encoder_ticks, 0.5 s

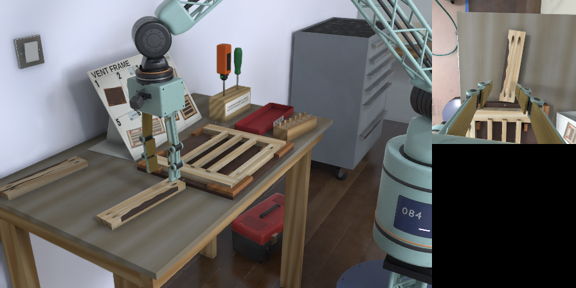R joints 42 39 88 0 54 -36, 646 -566 93, -2 1 -100, -11 -99 -1, 70. Torso joints 23. Camera 1458 133 627, -77 -50 -40, -54 84 -1
2531,2489,3054,2043,2663,1641,70,23

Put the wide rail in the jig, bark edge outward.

2519,2549,2973,2046,2670,1651,70,23
